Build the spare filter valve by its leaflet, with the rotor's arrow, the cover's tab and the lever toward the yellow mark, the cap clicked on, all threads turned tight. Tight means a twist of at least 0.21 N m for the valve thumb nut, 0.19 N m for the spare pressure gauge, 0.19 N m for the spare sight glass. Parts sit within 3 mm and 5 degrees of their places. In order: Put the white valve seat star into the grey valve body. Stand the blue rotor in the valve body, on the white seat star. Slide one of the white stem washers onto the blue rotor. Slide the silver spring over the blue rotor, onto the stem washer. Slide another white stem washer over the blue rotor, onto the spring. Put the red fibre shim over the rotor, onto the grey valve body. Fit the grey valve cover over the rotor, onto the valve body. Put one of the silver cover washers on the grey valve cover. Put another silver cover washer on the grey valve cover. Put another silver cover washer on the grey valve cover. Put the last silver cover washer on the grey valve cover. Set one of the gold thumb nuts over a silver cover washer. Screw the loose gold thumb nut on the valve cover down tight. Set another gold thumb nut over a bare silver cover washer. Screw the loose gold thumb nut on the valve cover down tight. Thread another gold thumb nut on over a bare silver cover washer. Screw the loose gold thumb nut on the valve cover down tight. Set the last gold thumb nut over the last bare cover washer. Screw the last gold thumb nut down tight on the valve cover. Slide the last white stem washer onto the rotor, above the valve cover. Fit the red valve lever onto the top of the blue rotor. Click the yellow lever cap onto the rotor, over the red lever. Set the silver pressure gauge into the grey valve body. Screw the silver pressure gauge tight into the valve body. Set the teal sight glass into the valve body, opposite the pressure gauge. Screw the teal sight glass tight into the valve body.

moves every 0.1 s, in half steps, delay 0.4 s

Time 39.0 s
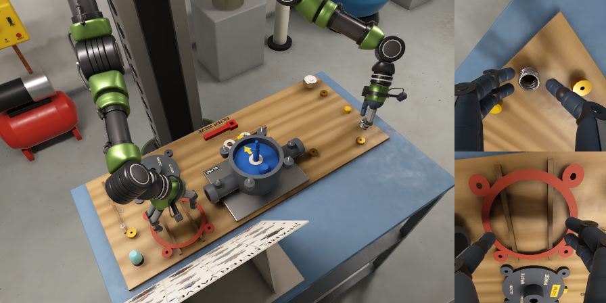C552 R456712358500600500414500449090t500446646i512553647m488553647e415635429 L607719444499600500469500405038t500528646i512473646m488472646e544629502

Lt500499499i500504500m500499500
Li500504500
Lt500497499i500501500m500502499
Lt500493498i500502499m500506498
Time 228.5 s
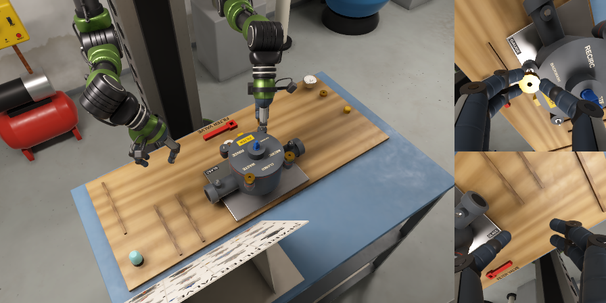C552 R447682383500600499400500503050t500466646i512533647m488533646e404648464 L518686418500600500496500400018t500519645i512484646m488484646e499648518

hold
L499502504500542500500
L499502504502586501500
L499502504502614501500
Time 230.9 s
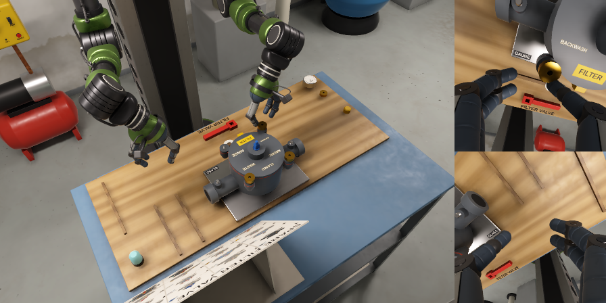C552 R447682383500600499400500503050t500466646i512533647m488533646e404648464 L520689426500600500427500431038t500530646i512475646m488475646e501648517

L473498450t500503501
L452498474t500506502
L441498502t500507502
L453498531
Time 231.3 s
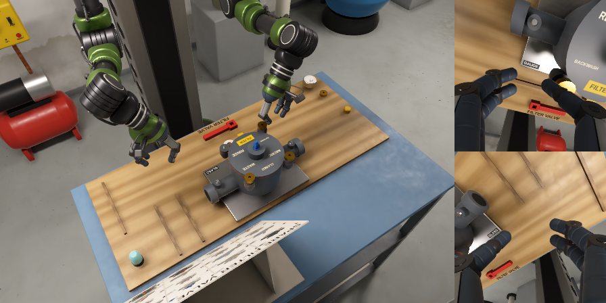C552 R447682384500600499400500503050t500466646i512533647m488533646e404648464 L528690424500600500428500431029t500522644i512475646m488475646e504647513

L477500551t500503500
L507500557t500500499
L527500552t500498499
L546500529
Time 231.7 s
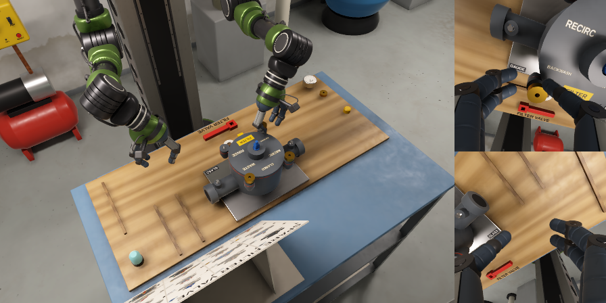C552 R447682383500600500400500503050t500466646i512533647m488533646e404648464 L521690417500600500428501431033t500526646i512475646m488475646e504646510

L557500503t500494499
L545500473t500494499
L523500449t500498500
L495500442t500500501
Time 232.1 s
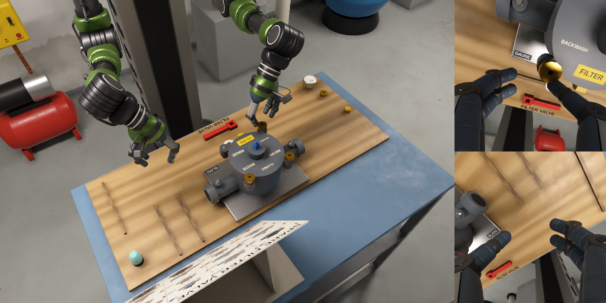C552 R447682384500600499400500503050t500466646i512533647m488533646e404648464 L520690426500600500428500431039t500531646i512475646m488475646e501648517

L473498448t500503501
L451498472t500506502
L440498500t500507502
L453498531t500507502
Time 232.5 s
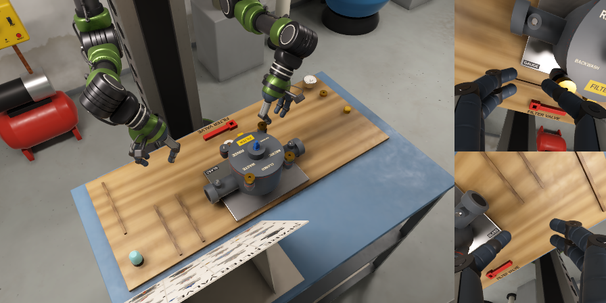C552 R447682384500600499400500503050t500466646i512533647m488533646e404648464 L527690425500600500428500431031t500523644i512475646m488475646e504647513

L477500553
L507500559t500501500
L529500552t500498499
L547500527t500496499
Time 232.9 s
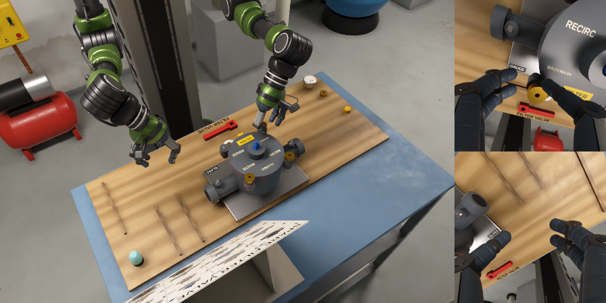C552 R447682383500600500400500503050t500466646i512533647m488533646e404648464 L521690417500600500428501431033t500525646i512475646m488475646e504646510

L556500501
L544500470t500495498
L523500449t500498499
L495500442t500501500
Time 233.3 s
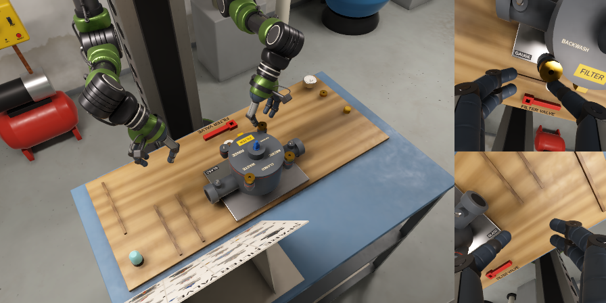C552 R447682384500600499400500503050t500466646i512533647m488533646e404648464 L520690426500600500428500431039t500531647i512475646m488475646e501648518

L473498448
L451498472t500506502
L440500500t500507502
L451500530t500506501
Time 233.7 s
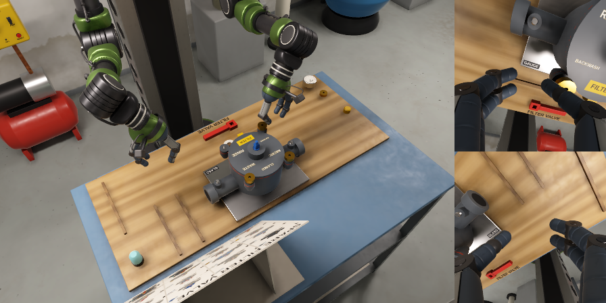C552 R447682384500600499400500503050t500466646i512533647m488533646e404648464 L527690424500600500428500431029t500522644i512475646m488475646e504647513

L477500551t500504501
L507498557t500501500
L527500552t500498500
L546500529
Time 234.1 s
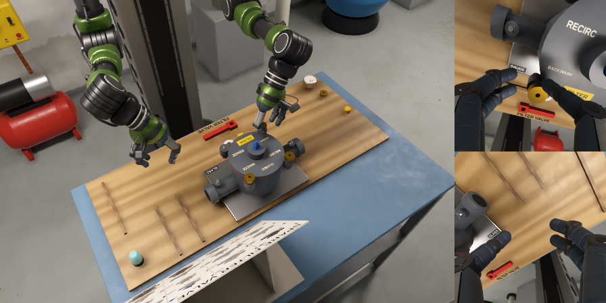C552 R447682383500600500400500503050t500466646i512533647m488533646e404648464 L521690417500600500428501431033t500525645i512475646m488475646e504646510

L558500502t500494499
L546500471t500494499
L521500448
L493500441
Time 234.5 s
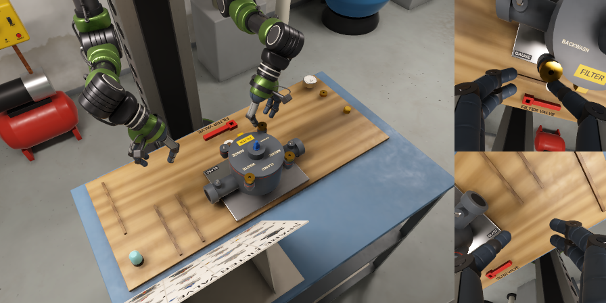C552 R447682384500600499400500503050t500466646i512533647m488533646e404648464 L520690426500600500428500431039t500531646i512475646m488475646e501648518

L471498448t500503501
L451498472t500506501
L438500494t500507501
L450500506t500506501
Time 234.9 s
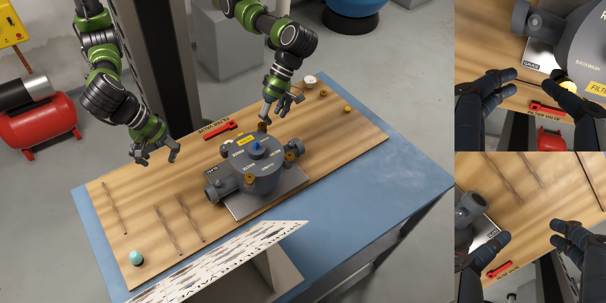C552 R447682384500600499400500503050t500466646i512533647m488533646e404648464 L528690424500600500428500431029t500522645i512475646m488475646e504647513

hold
Lt500500501
Lt500499500
hold
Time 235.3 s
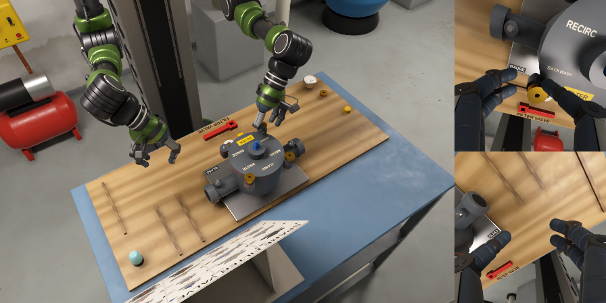C552 R447682383500600500400500503050t500466646i512533647m488533646e404648464 L521690417500600500428501431033t500525645i512475646m488475646e504646509

hold
hold
L500496528
L504496549
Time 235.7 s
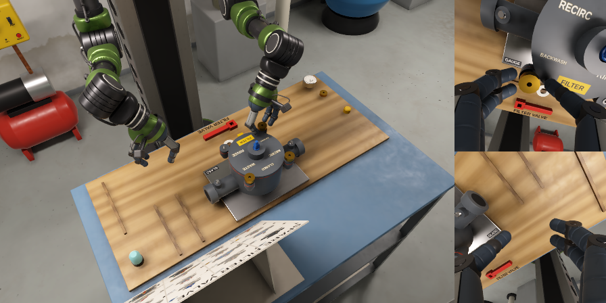C552 R447682384500600499400500503050t500466646i512533647m488533646e404648464 L518690418500600500428501431035t500527646i512475646m488475646e503646511

L514498562
L528498554
L546500531t500495499
L557500503t500494499
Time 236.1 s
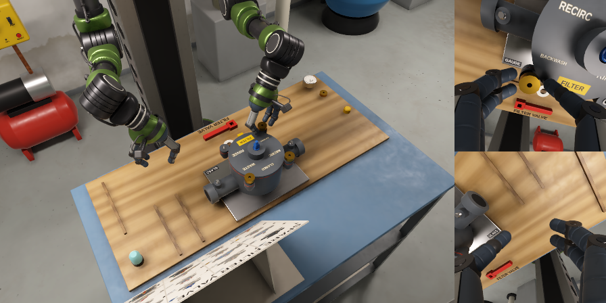C552 R447682383500600499400500503050t500466646i512533647m488533646e404648464 L518690418500600500428500431034t500526646i512475646m488475646e502646511

L546500471t500495499
L523500449
L493500443
L471498449t500503501
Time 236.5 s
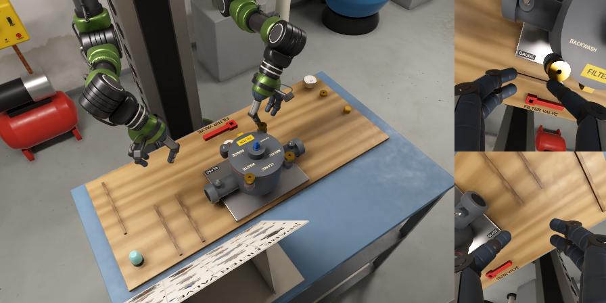C552 R447682384500600499400500503050t500466646i512533647m488533646e404648464 L522690428500600500427500431037t500529646i512475646m488475646e501648518

L450498474t500505501
L442500500t500506501
L453500531t500505501
L477500553t500503501
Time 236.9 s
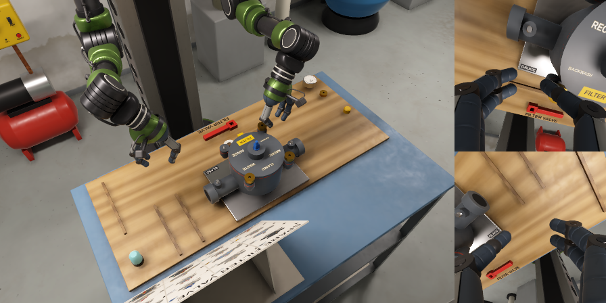C552 R448682383500600499400500503050t500466646i512533647m488533646e404648464 L527690421500600500428500431028t500521644i512475646m488475646e505646511

L507498559t500501500
L528500554t500499500
L546500529t500496499
L557500503
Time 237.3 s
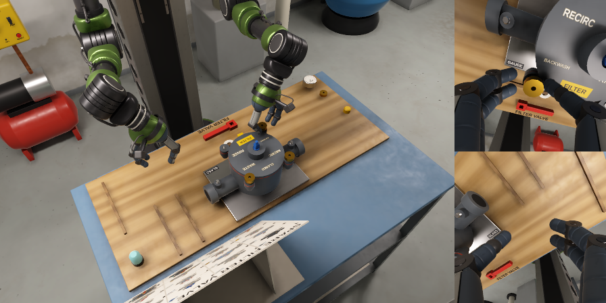C552 R447682383500600499400500503050t500466646i512533647m488533646e404648464 L519690418500600501428501431034t500526645i512475646m488475646e503646511

L546500471t500495499
L523500449t500498500
L493500441
L471498448t500503501
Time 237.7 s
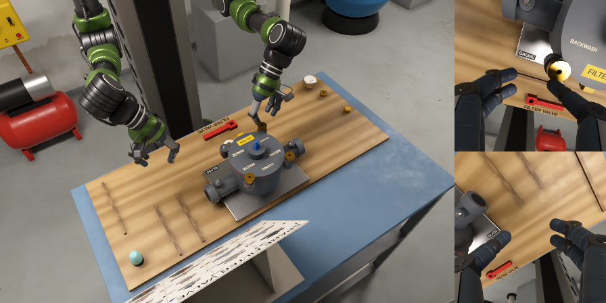C552 R447682384500600499400500503050t500466646i512533647m488533646e404648464 L522690428500600500428500431038t500530646i512475646m488475646e501648518

L451498472
L442500500t500507502
L452498533
L477500553t500504501
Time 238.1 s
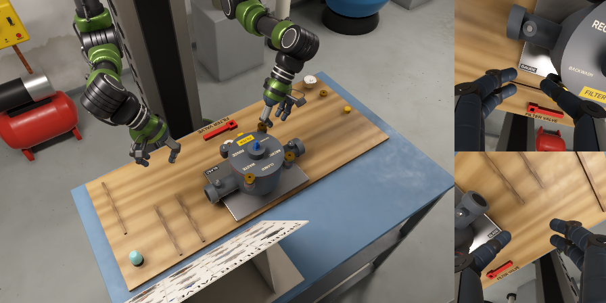C552 R448682383500600499400500503050t500466646i512533647m488533646e404648464 L527690421500600500428500431028t500521644i512475646m488475646e505646511

L505498558t500501500
L529500552
L548500530t500497499
L559500504t500495499
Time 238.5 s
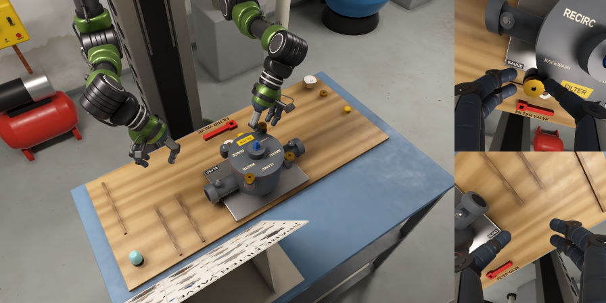C552 R447682383500600500400500503050t500466646i512533647m488533646e404648464 L519690419500600501428501431034t500527646i512475646m488475646e503646512

L548500472t500494499
L526500446
L495500438
L468498444t500503500
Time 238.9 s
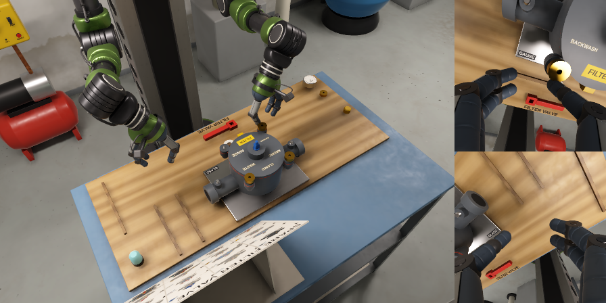C552 R447682384500600499400500503050t500466646i512533647m488533646e404648464 L522690428500600500428500431038t500530646i512475646m488475646e501648518

L447496472
L438496499
L454496512
hold
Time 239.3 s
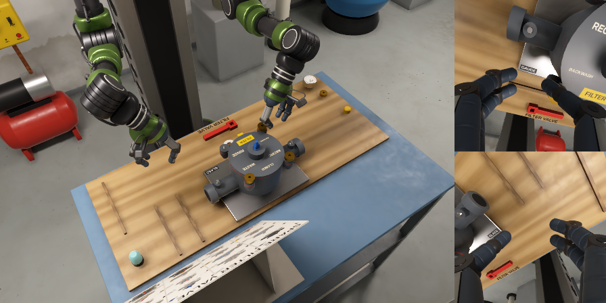C552 R448682383500600499400500503050t500466646i512533647m488533646e404648464 L528691420500600501428500431030t500522645i512475646m488475646e505646511

hold
hold
L500500500
hold
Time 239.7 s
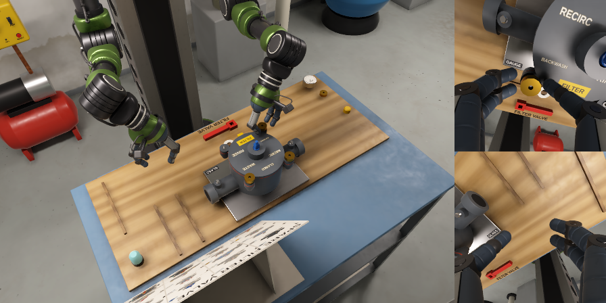C552 R447682383500600499400500503050t500466646i512533647m488533646e404648464 L518690417500600501428501431033t500526645i512475646m488475646e503646510

hold
hold
hold
L499498502
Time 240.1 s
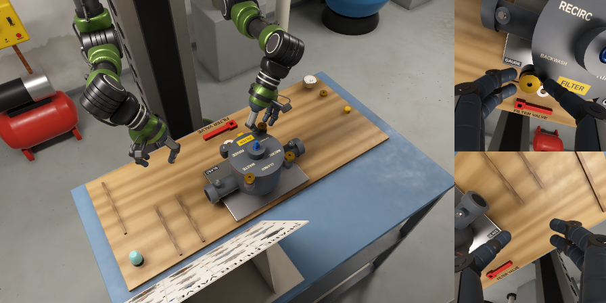C552 R447682383500600499400500503050t500466646i512533647m488533646e404648464 L518690417500600500428500431033t500526645i512475646m488475646e503646511

hold
hold
L499498502500470500500t500499500i500501500m500501500
L499500502500440500500t500495499i500504499m500504499
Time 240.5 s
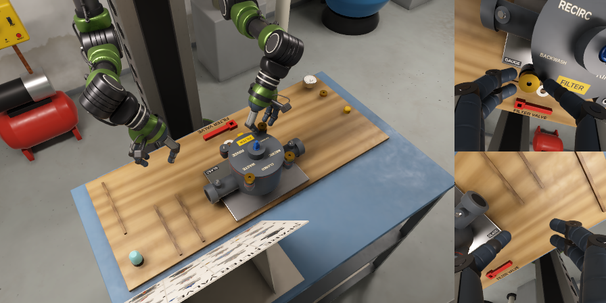C552 R447682383500600499400500503050t500466646i512533647m488533646e404648464 L518690418500600500428500431033t500526645i512475646m488475646e502646511

L499500502498420499500t500499500i500501500m500501500
L499498502498414499500t500494499i500505499m500505499
L502498501498414499500t500502501i500499501m500499501
L500498500498418499500t500500501i500501501m500501501
L500500500498444499500t500499500i500501500m500501500
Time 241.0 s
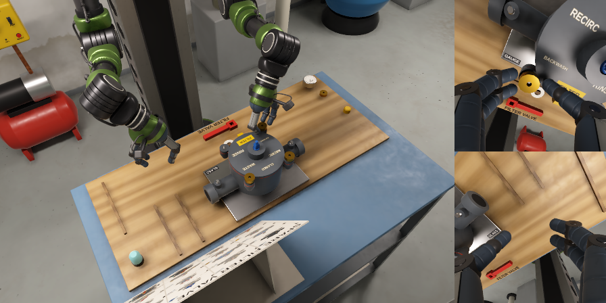C552 R447682383500600499400500503050t500466646i512533647m488533646e404648464 L518690417500600501445501416029t500523644i512477646m488477646e502647513

Lt500494499i500505499m500505499
Lt500500501i500501500m500501500
Lt500502501m500499501
L499500502500500500500i500498501
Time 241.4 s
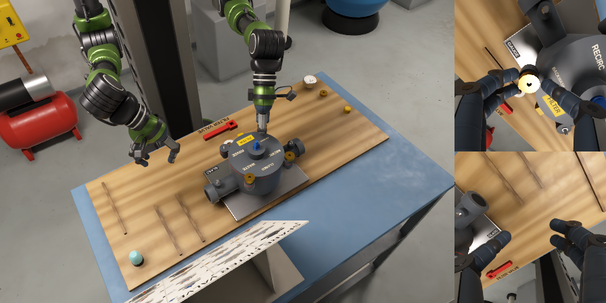C552 R447682383500600499400500503050t500466646i512533647m488533646e404648464 L518690417500600500494500400028t500523645i512478647m488478647e499648517

Lt500495500i500504500m500504500
Lt500495500i500505500m500505500
Lt500495500m500506500
Lt500499500i500501500m500501500
Lt500489496i500509497m500508497
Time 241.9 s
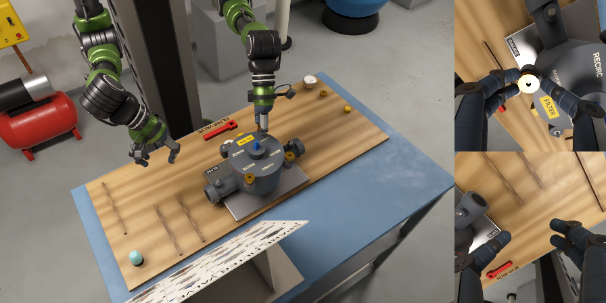C552 R447682383500600499400500503050t500466646i512533647m488533646e404648464 L518691417500600500501500400026t500522646i512479647m488479647e498648518

Lt500479490i500517493m500516493
Lt500472485i500523490m500522490
Lt500476488i500520492m500519492
L500498504500522500500t500482492i500516494m500515494
L499498504500558500500
L499498504500592500500t500480491i500517494m500516494
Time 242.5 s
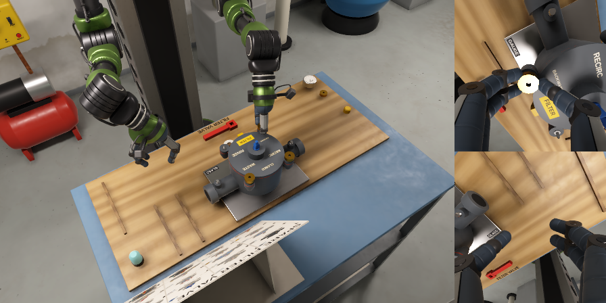C552 R447682383500600499400500503050t500466646i512533647m488533646e404648464 L518691417500600500501500400017t500517645i512482647m488483646e498648518

L499498504500608500500t500478490i500519493m500518493
L499498504499614502500t500475487i500521491m500520491
L500498504499616502500t500474487i500522491m500521491
L500496504499616502500
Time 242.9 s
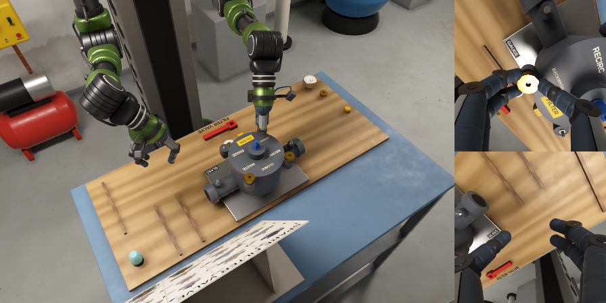C552 R447682383500600499400500503050t500466646i512533647m488533646e404648464 L518691417500600501487501401016t500516645i512482646m488484646e499648517

L500496504499614502500
L500496504499594502500
L501496503499556502500
hold
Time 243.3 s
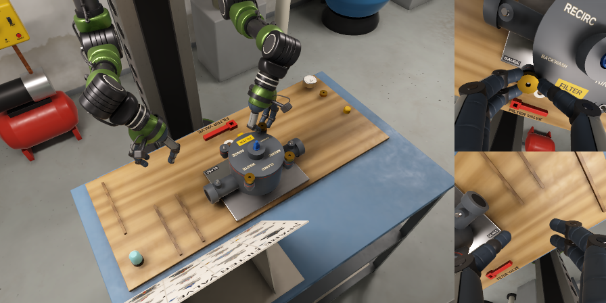C552 R447682383500600499400500503050t500466646i512533647m488533646e404648464 L518691417501600501427501432015t500516644i512483646m488484646e502646511

hold
hold
hold
Lt500486494i500511496m500511496
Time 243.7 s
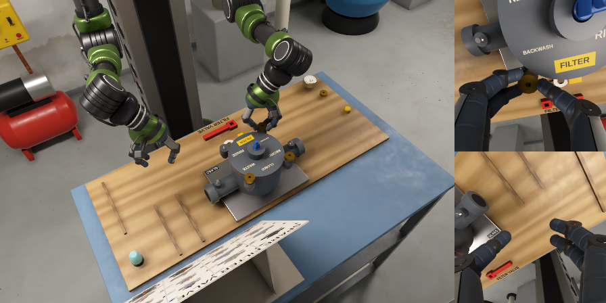C552 R447682383500600499400500503050t500466646i512533647m488533646e404648464 L517691418500600500402500483015t500516644i512483646m488484646e506644502

Lt500499500i500501500m500501500
Lt500501500i500499500m500499500
L499496502500494500500t500502500i500497500m500497500
L500496500500462500500t500503500i500497500m500496500
L500498500500424500500t500504500i500495500m500495500
L499498502500398500500t500505500m500495500
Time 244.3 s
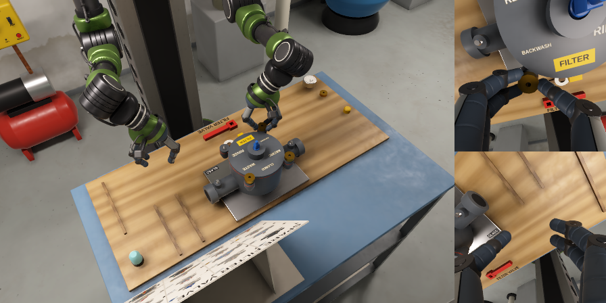C552 R447682383500600499400500503050t500466646i512533647m488533646e404648464 L517691418500600500401500485017t500517645i512482646m488484646e506643502

L499498504500388500500i500498500m500497500
L499498502498388499500t500502500
L501500503498388499500
L499500502498388499500
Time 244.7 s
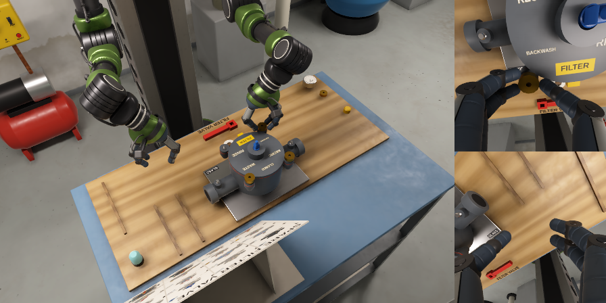C552 R447682383500600499400500503050t500466646i512533647m488533646e404648464 L518690417500600500404500471023t500520645i512480647m488480647e505644505

L500498500498394499500
L500498500498426499500t500497499i500503499m500503499
L499500502t500498500i500502500m500502500
Lt500496499i500504499m500503499
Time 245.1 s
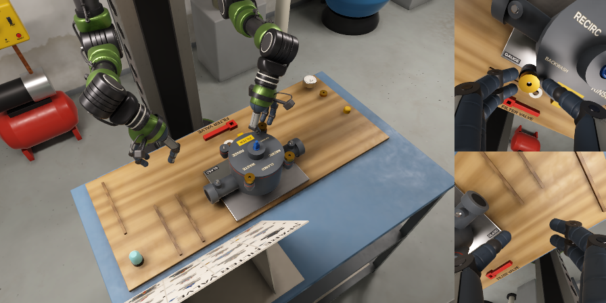C552 R447682384500600499400500503050t500466646i512533647m488533646e404648464 L518690417500600501452501412031t500524645i512477647m488477647e501647514

Lt500492498i500507499m500506499
Lt500501500i500499500m500500501
Lt500503501i500502501m500502501
Lt500498500i500502500m500502500
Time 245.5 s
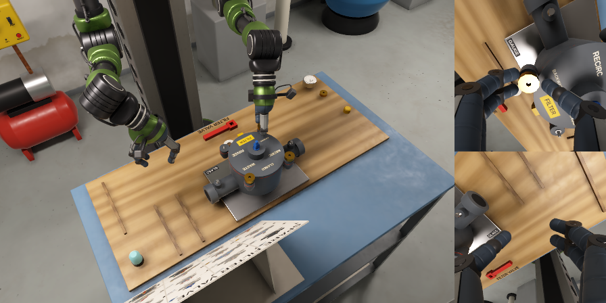C552 R447682383500600499400500503050t500466646i512533647m488533646e404648464 L518690417500600501500501400027t500523645i512478646m488478646e498648518

Lt500486495i500511496m500511496
Lt500476489i500519492m500518492
L499498502500506500500t500479490i500517493m500517493
L499498502500540500500t500479490i500517493
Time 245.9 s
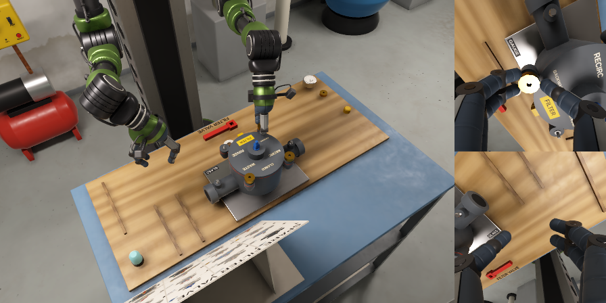C552 R447682383500600499400500503050t500466646i512533647m488533646e404648464 L518691417500600501501501400024t500522645i512481647m488480647e498648518

L499498504500580500500t500477489i500518492m500518492
L497498503500608500500
L497498503499618502500
L499498504499620502500m500518493
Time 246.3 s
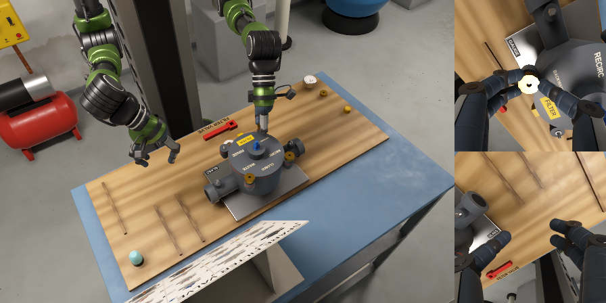C552 R447682383500600499400500503050t500466646i512533647m488533646e404648464 L518691417500600501498501400017t500518643i512484645m488483645e498648518

L499496504499614502500
L503496499497578501500i500523491m500513495
hold
L503496497499512502500
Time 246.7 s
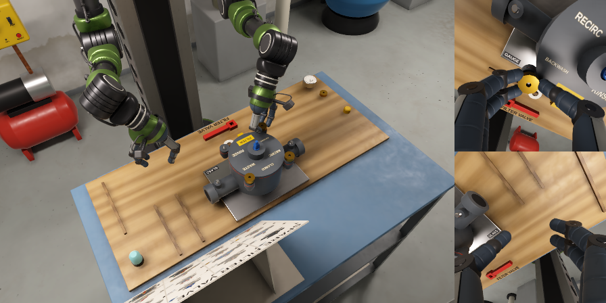C552 R447682383500600499400500503050t500466646i512533647m488533646e404648464 L517691418501600501438501421016t500517643i512482645m488485645e501647513

hold
hold
L503496499500536500500
L503496499498564499500
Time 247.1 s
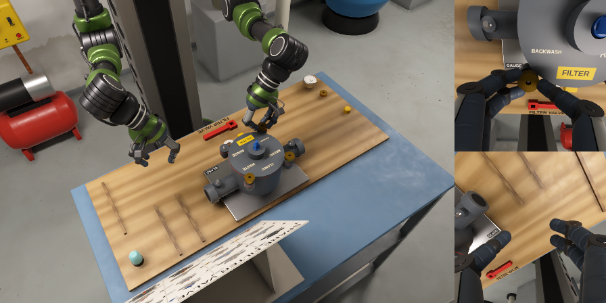C552 R447682383500600499400500503050t500466646i512533647m488533646e404648464 L517691418500600500411500454015t500517643i512482646m488487644e504645507

L503496499498560499500
Lt500478490i500526489m500510496
L503496493500510500500i500527488m500507497
hold
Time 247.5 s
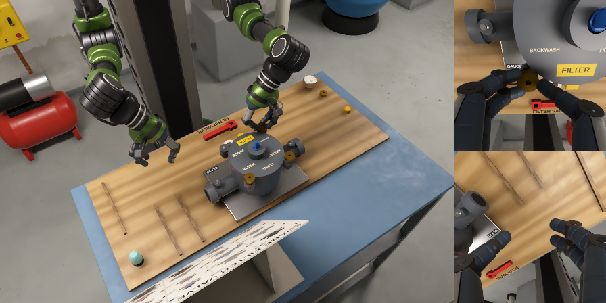C552 R447682384500600499400500503050t500466646i512533647m488533646e404648464 L517691418500600500406500465015t500517643i512481646m488488644e505645506

hold
Lt500484493i500521492m500504498
L503494493t500494498i500508498m500502499
Lt500501500i500499500m500499500
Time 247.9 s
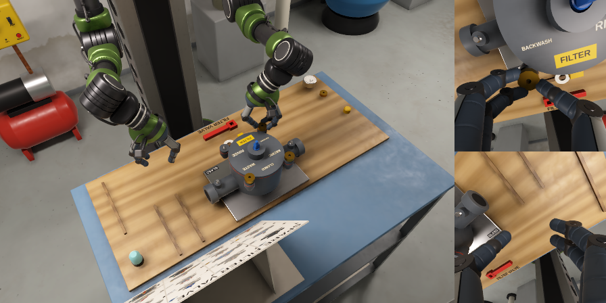C552 R447682384500600499400500503050t500466646i512533647m488533646e404648464 L517691419500600500401500485012t500515643i512481646m488491644e506644502

L503494493498492499500t500502500i500498500m500498500
L503496493498458499500t500503500i500497500m500497500
L503496493499416497500m500497500
L503496493499388497500
L502496494498378499500
L503496497498376499500i500501500m500501499
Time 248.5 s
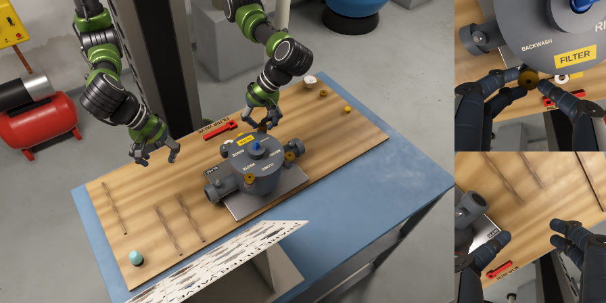C552 R447682384500600499400500503050t500466646i512533647m488533646e404648464 L517691419500600500402500482017t500518643i512478647m488489644e506643502

L501496498498384499500t500505502m500497501
L500498500498422499500t500501501i500503499m500501500
L497500501496462499500t500497500i500505499m500504500
Lt500493498i500506498m500507498
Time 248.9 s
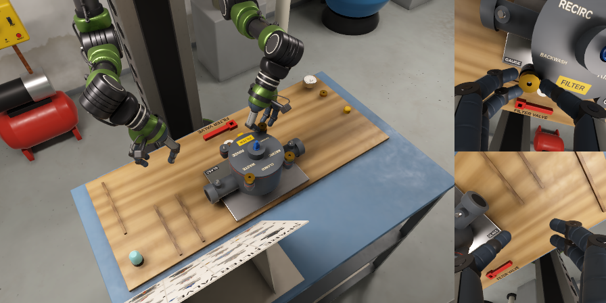C552 R447682383500600499400500503050t500466646i512533647m488533646e404648464 L518691418500600501434501425023t500520643i512477647m488484645e503646510

Lt500495499i500504499m500506499
L499500502500500500500t500503502i500498501m500495501
Lt500501501i500500501m500501500
Lt500492498i500506499m500507498
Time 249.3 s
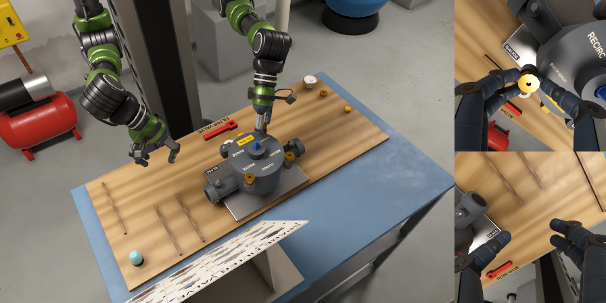C552 R447682383500600499400500503050t500466646i512533647m488533646e404648464 L518690417500600500473500404022t500521644i512480646m488482646e500648516

Lt500485494i500512496m500513496
L502498501t500487495
L504498500500506500500t500488495m500511496
L504498500500532500500t500485494i500512496m500513495
L504498501498560499500t500483492i500514495m500515494
L502498501498580499500t500480491i500516494m500517493
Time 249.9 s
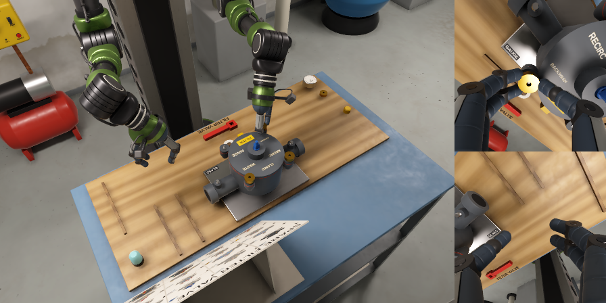C552 R447682383500600499400500503050t500466646i512533647m488533646e404648464 L518691417500600500474501403017t500518644i512483646m488484646e499648517

L503498499500588500500t500478489i500518493m500519492
L503498499500592500500
L503498499499588502500
L503496497497562501500i500519492
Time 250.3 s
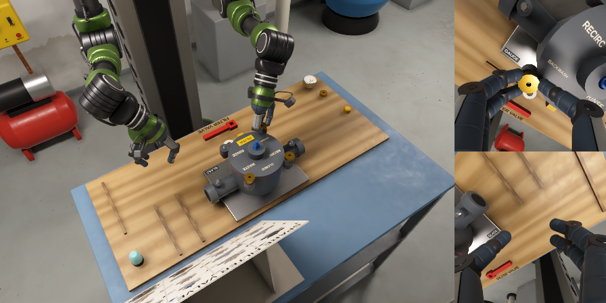C552 R447682383500600499400500503050t500466646i512533647m488533646e404648464 L518691417500600500453501412017t500518644i512483646m488484646e500647515

Lm500515494
Li500522491m500513494
hold
hold
